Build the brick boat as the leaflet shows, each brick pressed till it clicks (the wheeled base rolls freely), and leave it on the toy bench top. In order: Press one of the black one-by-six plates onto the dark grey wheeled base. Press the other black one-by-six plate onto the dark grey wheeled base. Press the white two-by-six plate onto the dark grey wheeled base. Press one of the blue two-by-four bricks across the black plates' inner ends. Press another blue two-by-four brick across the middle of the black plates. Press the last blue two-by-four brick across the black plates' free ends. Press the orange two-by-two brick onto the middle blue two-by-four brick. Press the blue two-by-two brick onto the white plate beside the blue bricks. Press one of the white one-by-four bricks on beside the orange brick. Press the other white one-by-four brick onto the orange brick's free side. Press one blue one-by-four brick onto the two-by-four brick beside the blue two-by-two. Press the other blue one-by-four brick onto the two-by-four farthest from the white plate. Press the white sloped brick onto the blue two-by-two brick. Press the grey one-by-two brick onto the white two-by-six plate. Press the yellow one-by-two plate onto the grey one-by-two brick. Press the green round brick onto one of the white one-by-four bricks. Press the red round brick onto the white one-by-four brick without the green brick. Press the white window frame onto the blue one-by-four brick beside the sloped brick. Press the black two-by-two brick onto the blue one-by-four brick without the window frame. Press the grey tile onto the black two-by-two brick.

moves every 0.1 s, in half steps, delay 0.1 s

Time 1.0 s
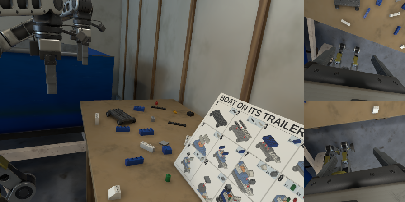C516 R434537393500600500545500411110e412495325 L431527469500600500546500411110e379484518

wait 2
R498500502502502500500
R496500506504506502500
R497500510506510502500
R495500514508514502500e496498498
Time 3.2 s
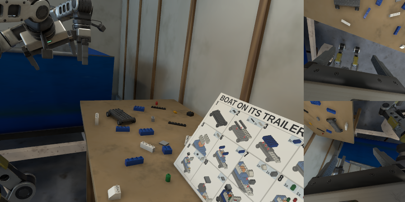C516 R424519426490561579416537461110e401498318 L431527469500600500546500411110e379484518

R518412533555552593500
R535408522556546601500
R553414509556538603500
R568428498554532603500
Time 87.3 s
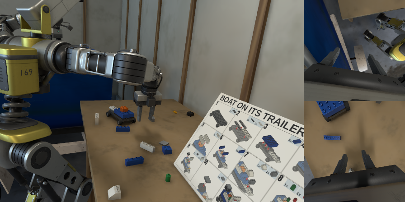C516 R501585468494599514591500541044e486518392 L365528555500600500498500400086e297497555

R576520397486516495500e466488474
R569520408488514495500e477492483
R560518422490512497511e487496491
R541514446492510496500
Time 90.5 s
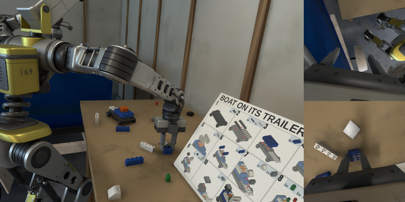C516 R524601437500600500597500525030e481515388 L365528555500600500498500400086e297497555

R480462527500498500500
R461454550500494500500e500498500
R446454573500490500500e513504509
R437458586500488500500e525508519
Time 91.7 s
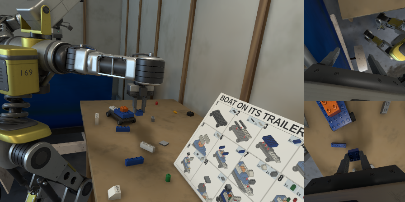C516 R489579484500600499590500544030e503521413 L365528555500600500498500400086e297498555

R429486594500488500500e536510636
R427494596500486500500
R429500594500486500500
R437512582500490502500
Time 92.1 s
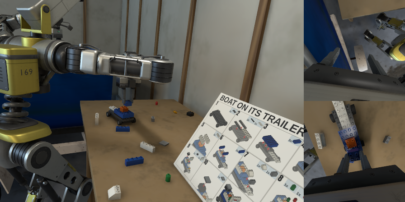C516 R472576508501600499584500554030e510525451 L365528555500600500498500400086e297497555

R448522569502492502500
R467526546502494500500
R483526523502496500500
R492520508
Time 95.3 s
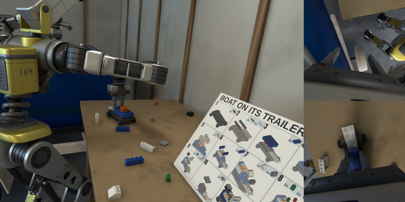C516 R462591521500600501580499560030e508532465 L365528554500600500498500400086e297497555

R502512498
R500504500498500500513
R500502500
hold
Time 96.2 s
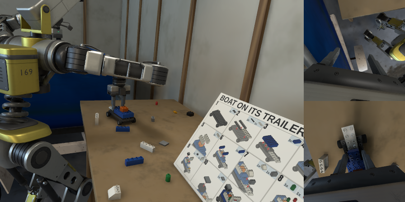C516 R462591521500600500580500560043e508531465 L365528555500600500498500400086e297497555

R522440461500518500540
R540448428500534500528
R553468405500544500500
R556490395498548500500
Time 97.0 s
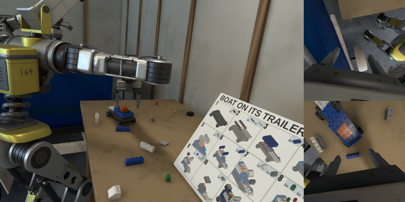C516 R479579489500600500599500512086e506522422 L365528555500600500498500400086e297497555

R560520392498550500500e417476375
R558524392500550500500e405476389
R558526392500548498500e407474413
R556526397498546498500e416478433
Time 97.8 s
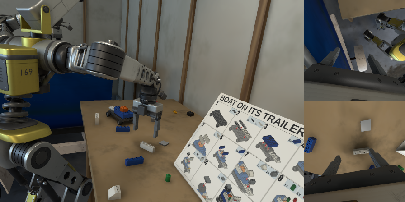C516 R502589445500600501584500445086e472513383 L365528555500600500498500400086e297497555

R509508485500508498500
R504506494
hold
hold
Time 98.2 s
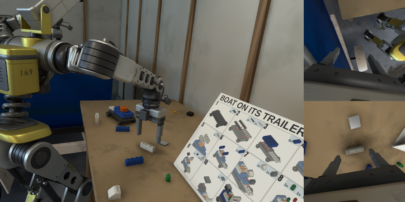C516 R504592440500600500579500439086e470513381 L365528555500600500498500400086e297497555

R500500500
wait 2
R502514500500502502500
R502528500
R502536500
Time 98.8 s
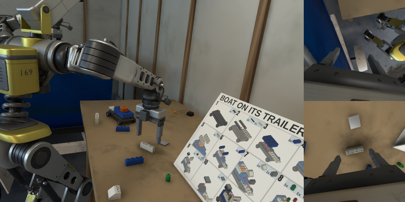C516 R504594440500600500579500439086e471513382 L365528555500600500498500400086e297497555

R500534500
R500524500
R500514498
hold
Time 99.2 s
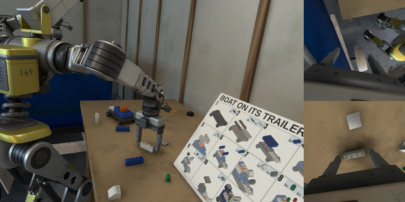C516 R505600440500600500579500439086e474513383 L365528555500600500498500400086e297497555

R500502500
R500500502500500500460
R500500500500500500460
R500500500500500500460
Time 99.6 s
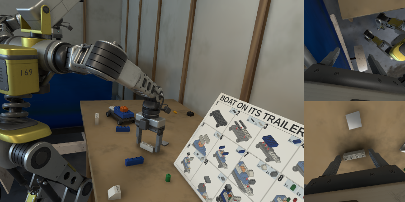C516 R505601440500600500579500439071e474513383 L365528555500600500498500400086e297497555

R500500500500500500490
R500500500500500500490
R500500500500500500490
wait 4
R495480512500502500500e498504498
R488460529500504500500e502508502
R477450555500506500500
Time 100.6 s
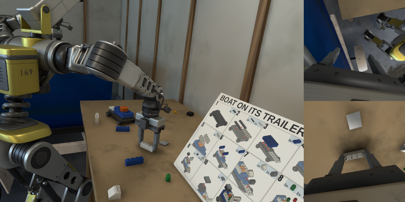C516 R504599441500600500579500438062e473514383 L365528555500600500498500400086e297497555

R469450582500508500500
R464454598500510500500
R458458603500512502500
R458462605500512500500
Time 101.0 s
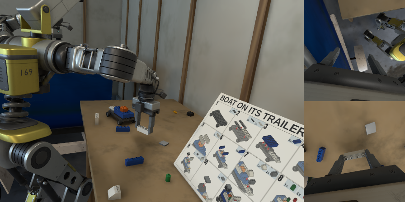C516 R498588458500600500575500434062e483516389 L365528555500600500498500400086e297497555

R458466607500512500500
R458470609500512500500
R458472609500514500500
R456476609502512502500
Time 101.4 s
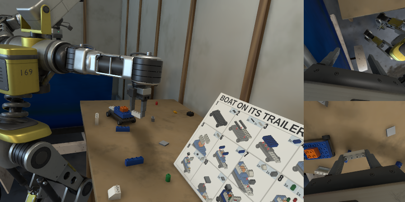C516 R489580481500600499569499427062e501521411 L365528555500600500498500400086e297497555

R458482607502512502500e538510630
R463492592500510500500e523504619
R468500576500508500500
R479506551502506500500
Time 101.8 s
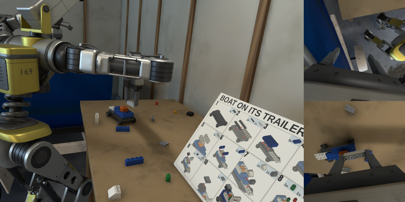C516 R479576506500600499561499421062e511524444 L365528555500600500498500400086e297497555

R490510529
R495510512
R498508506
hold
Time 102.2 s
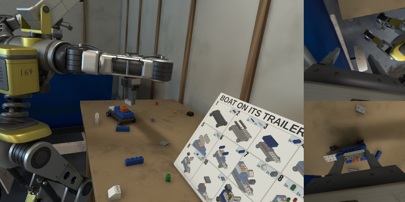C516 R477578512500600500560500420062e511524448 L365528555500600500498500400086e297497555

R500502500
hold
hold
hold
R498510498
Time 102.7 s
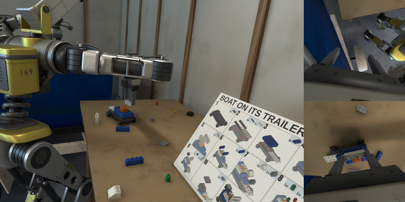C516 R477578512500600500560500420062e511525448 L365528555500600500498500400086e297497555

R496518496
R498522498
R500520500
R498516498
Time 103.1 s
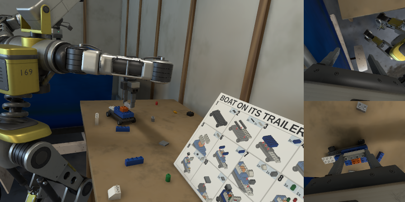C516 R476582512500600500560500420062e511526448 L365528555500600500498500400086e297497555

R498510498
R498506498
R498504500
hold
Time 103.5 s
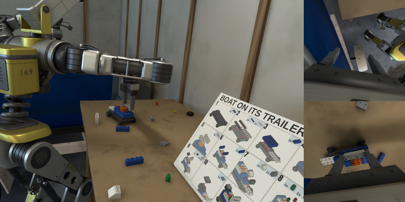C516 R476584511500600500560500420062e510527448 L365528555500600500498500400086e297497555

hold
hold
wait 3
R498502498
R498504498
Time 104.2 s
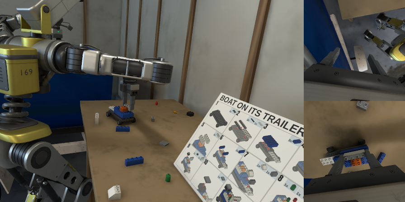C516 R476585512500600500560500420062e510527448 L365528555500600500498500400086e297497555

R500508500
R500514500
R500518498
R502524496498500500500
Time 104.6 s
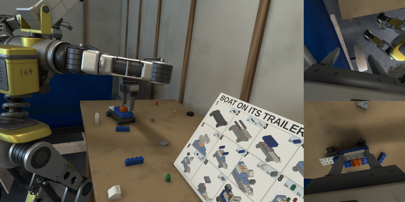C516 R476585512500600500559500419062e510527448 L365528555500600500498500400086e297497555

R502528496
hold
hold
R502520496
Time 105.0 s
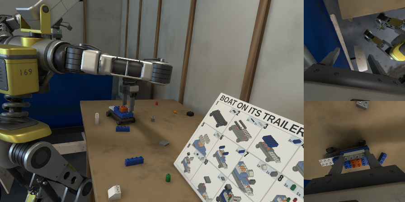C516 R476586511500600500559500419062e510527448 L365528554500600500498500400086e297497555

hold
hold
hold
R500510498
R500502498498500500513
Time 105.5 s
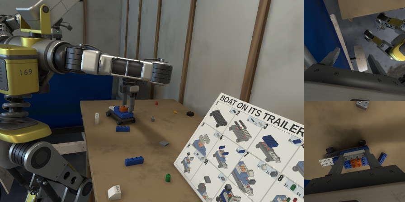C516 R476586511500600500559500419062e510527448 L365528554500600500498500400086e297497555

R500500498
hold
R500498500500498500500
hold
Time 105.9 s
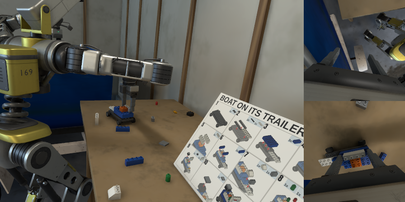C516 R476586511500600500559500419075e510527448 L365528555500600500498500400086e297497555

R500500500
hold
hold
R504474500500502500500
R516452501502506498500
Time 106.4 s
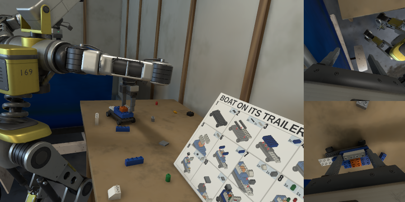C516 R476584511500600500559500419075e510527448 L365528555500600500498500400086e297497555

R558458503506522494500
R602480500507538488511
R624498499507544486500
R628508499505546484500
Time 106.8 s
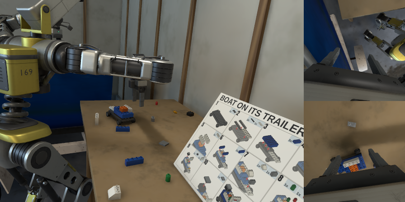C516 R492578511507600503542500409086e510525442 L365528555500600500498500400086e297497555

R630512499505546482500e499494482
R630514499505546482500
R630516499503546480500
R628520497501546480500
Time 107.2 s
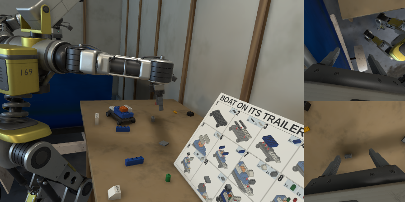C516 R524582510522597500503500400086e510524438 L365528555500600500498500400086e297497555

R628522497499546480500
R628522497497546480500
R626522497497544482500e501508558
R620524495495544482500e498508572
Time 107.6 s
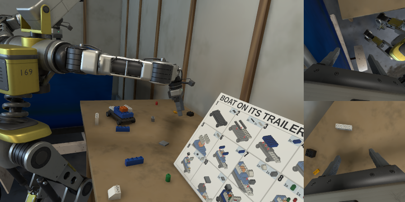C516 R552586509533594488468499405086e510527447 L365528555500600500498500400086e297497555

R606522496493538484500
R586522499495530486500
R560516499497522490500
R536512500498514494500
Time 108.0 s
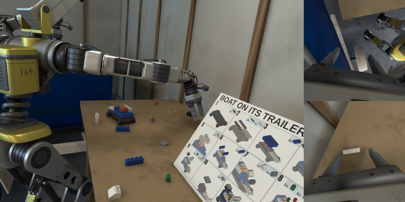C516 R570590507537590476447499415086e509529460 L365528555500600500498500400086e297497555

R518508503498506496500
R508506504
R504502502500500498500
hold
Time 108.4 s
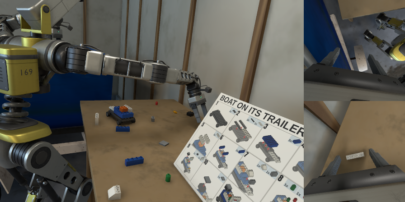C516 R574592507538589474444500417086e507531467 L365528555500600500498500400086e297497555

hold
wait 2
R498514502500498500500
R496528504500496500500
R498536502
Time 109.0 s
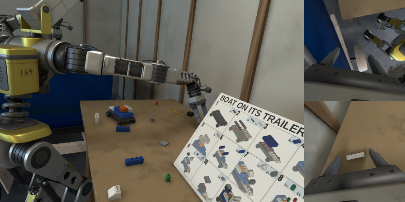C516 R574594508538589474444500417086e507532468 L365528555500600500498500400086e297497555

R500534502
R500524500
R500514502
hold
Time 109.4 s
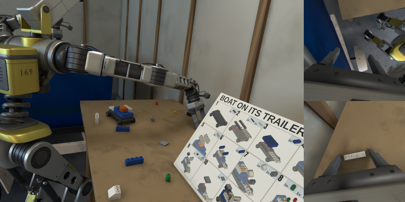C516 R574600508539589474445500416086e506534469 L365528555500600500498500400086e297497555

R498502500
R500500500500500500460
R500500498500500500460
R500500500502500500460
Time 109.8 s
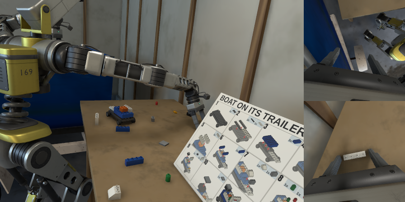C516 R574601508539589474445500417069e506535469 L365528555500600500498500400086e297497555

R500500500500500500490
R500500500500500500490
R500500500500500500490
hold
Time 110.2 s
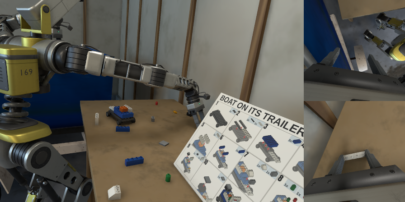C516 R574601508539589475445500416062e506535469 L365528555500600500498500400086e297497555

hold
hold
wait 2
R484480505500494500500
R463462510500486500500
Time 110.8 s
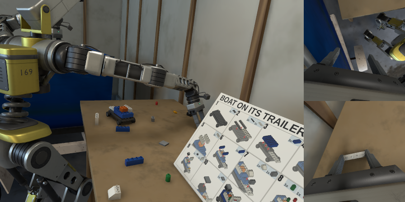C516 R573600508539589475445500416062e506535469 L365528555500600500498500400086e297497555

R437460516500478500500e519470441
R417466523500470500500
R397472528500464500500
R386474531500460502500
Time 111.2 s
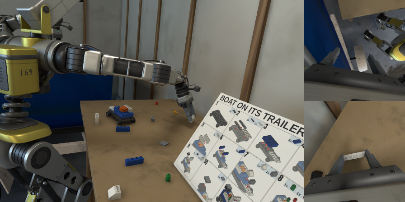C516 R558592512544588483463501407062e510529457 L365528555500600500498500400086e297497555

R378478533498456502500
R376482535498456500500e501492488
R376486535500456500500e500494502
R374490535500456502500e499496514
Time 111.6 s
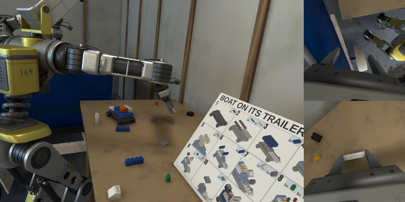C516 R531587520547588498495500400062e510527450 L365528555500600500498500400086e297497555

R372494535498454502500e499498522
R372496537500454502500
R382502533500458500500
R393508528500464500500
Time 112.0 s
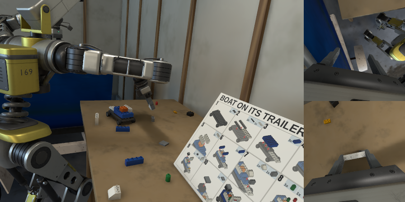C516 R501586528544588515532500405062e510528457 L365528555500600500498500400086e297497555

R421514523500472502500
R451516515500482502500
R474516507500490500500
R488512503
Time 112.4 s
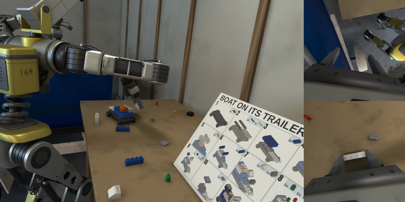C516 R489589532541589521546500411062e509530462 L365528555500600500498500400086e297497555

R496508500
hold
hold
hold
B500500497
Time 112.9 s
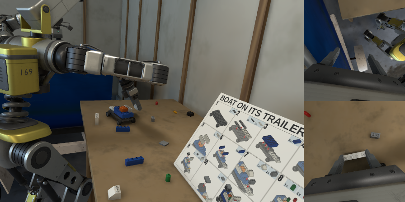C516 R487590532541589522546500411062e508531463 L365528555500600500498500400086e297497555

B500500490
B500500480
L502500500 B500500469
B500500459
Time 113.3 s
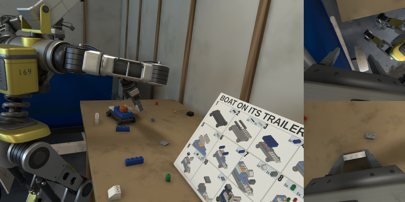C516 R491590526542589519541500409062e508531456 L371528555500600500492500400086e303497559

R502500498 B500500451
B500500444
B501500437
L502500500 B501500431
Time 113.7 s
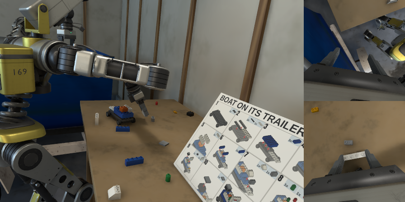C516 R500590509545589513528500404062e507531440 L384528556500600500478500403086e315497568

B501500427
R500500498 B500500424
B500500422
B500500422
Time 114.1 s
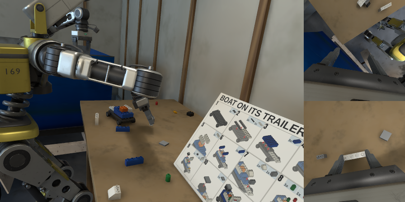C516 R508590480546589502505500400062e499531413 L406528553500600500456500410086e341497580

B501500423
B501500425
B500500429
B500500434
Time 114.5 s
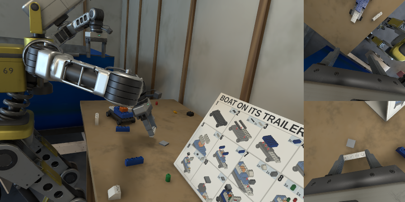C516 R509590450546589492481500402062e485531386 L428528544500600500436500423086e371497586

B500500441
B501500448
R500500502 B501500456
B500500465
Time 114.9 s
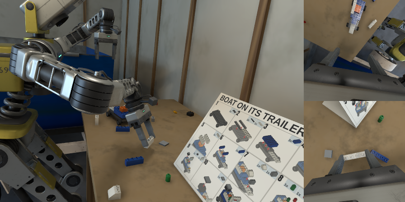C516 R505590426543589483463500407062e466531366 L443528534500600500423500436086e399497586

L498500502 B500500475
B500500485
R502500502
hold
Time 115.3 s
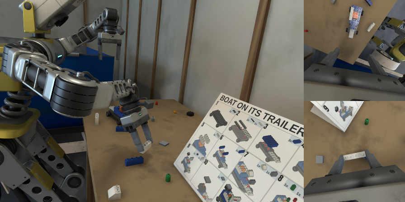C516 R503590420542589481458500409062e461531361 L446528531500600500420500441086e405497585

hold
hold
R498498504
R491488521500492500500
